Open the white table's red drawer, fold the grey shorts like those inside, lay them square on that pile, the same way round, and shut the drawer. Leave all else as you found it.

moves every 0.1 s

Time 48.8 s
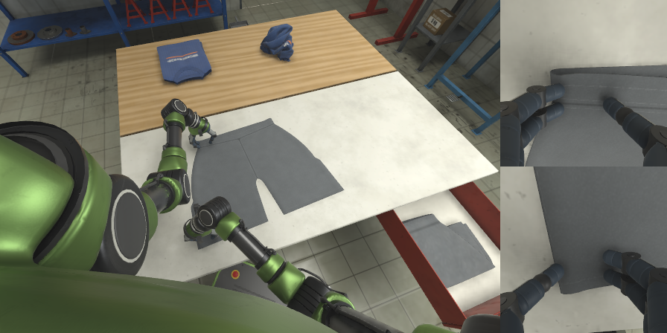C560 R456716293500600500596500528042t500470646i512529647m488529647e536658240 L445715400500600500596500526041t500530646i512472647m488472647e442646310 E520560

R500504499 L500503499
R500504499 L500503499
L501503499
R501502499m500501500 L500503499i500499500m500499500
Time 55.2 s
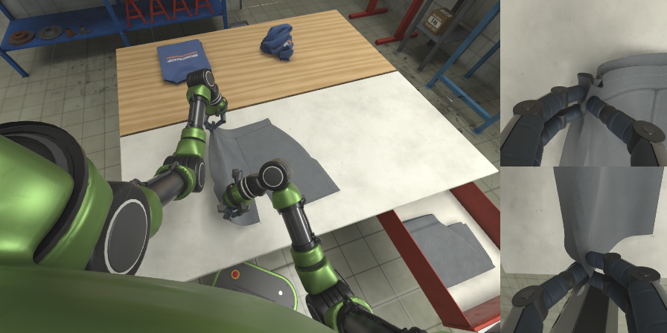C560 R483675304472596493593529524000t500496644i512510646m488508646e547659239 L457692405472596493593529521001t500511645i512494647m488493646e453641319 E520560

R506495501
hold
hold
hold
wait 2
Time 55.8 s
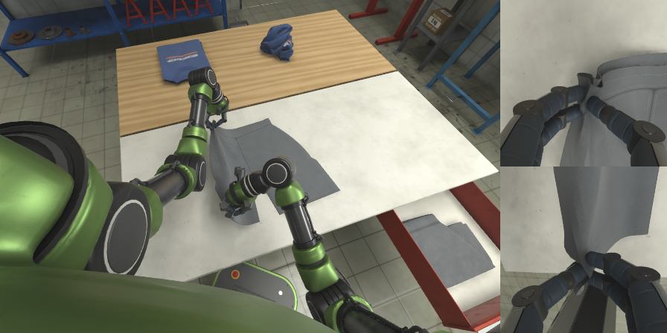C560 R485673304472596492593529524000t500496644i512510646m488508646e547659240 L458691405471595493593530521001t500511645i512494647m488493646e454641319 E520560

B502497501
B506490504
B512481509
B518473513
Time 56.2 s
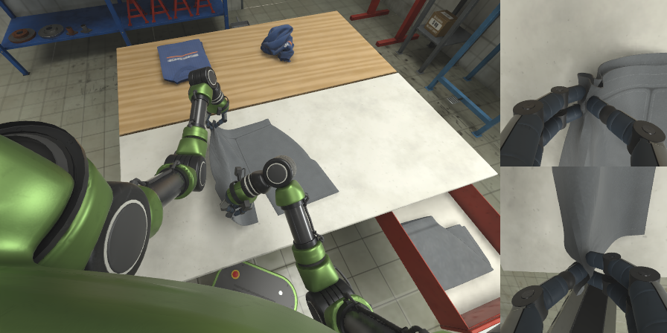C560 R486673305472596492593529524000t500496644i512510646m488508646e549659240 L459691406471596493593530521001t500511645i512494647m488493646e456641320 E520560

B524465516
B528459518
B532453521
B535449523
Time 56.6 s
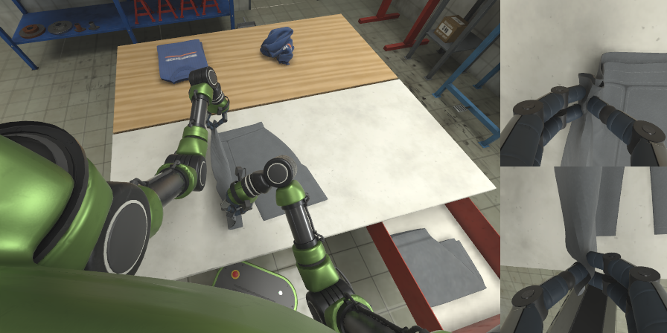C560 R485673305472596492593529524000t500496644i512510646m488508646e548659240 L459691406471595493593530521001t500511645i512494647m488493646e454640320 E520560

B537446525
B538444526
B539443526
B539443526
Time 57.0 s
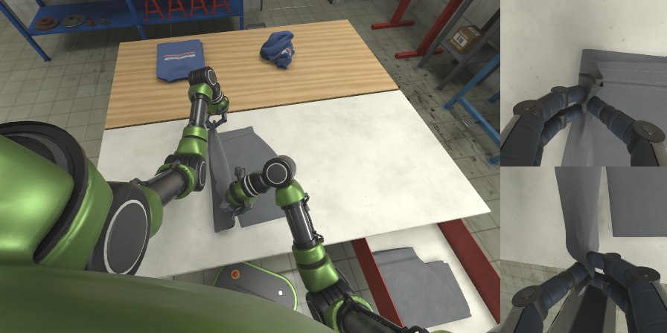C560 R485673305472596492593529524000t500496644i512510646m488508646e547659240 L458691406471595493593530521001t500511645i512494647m488493646e454641320 E520560

B538445525
B535448524
B532453522
B529458519
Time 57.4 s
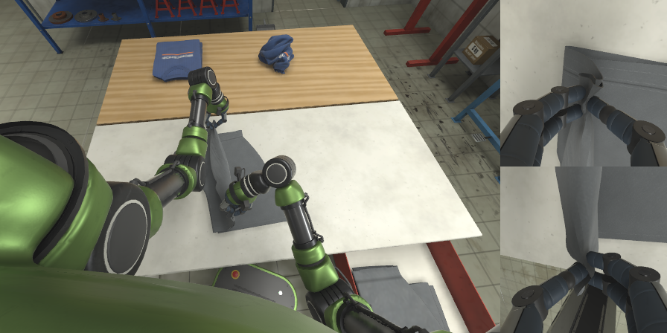C560 R484673304472596492592529524000t500496644i512510646m488508646e549659240 L457691405471595493593530521001t500511645i512494647m488493646e455641319 E520560

B525464516
B519471513
B514479510
B509487506
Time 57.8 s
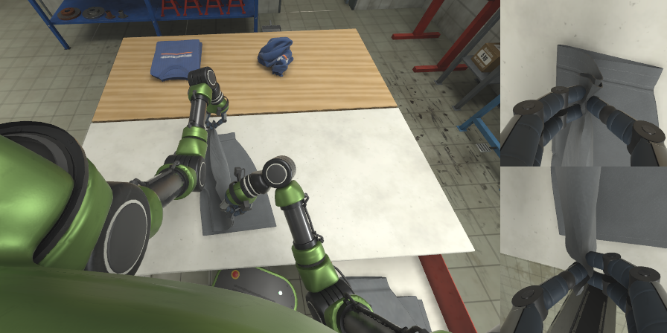C560 R484673304472596492592530524000t500496644i512510646m488508646e546659239 L457691405470595493593530521001t500511645i512494647m488493646e452641319 E520560

hold
hold
B500500500
hold
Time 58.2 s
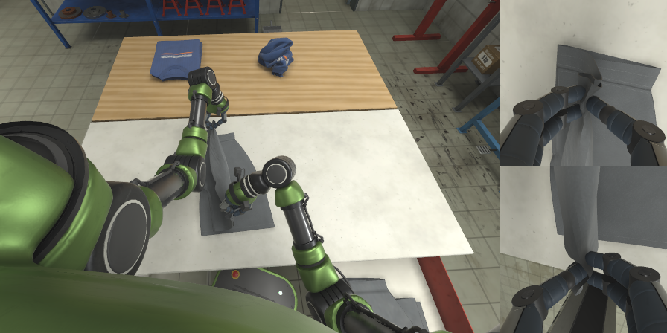C560 R485673304472596492593529524000t500496644i512510646m488508646e548659239 L458691405471595493593530521000t500511645i512494647m488493646e454641319 E520560

hold
hold
hold
hold
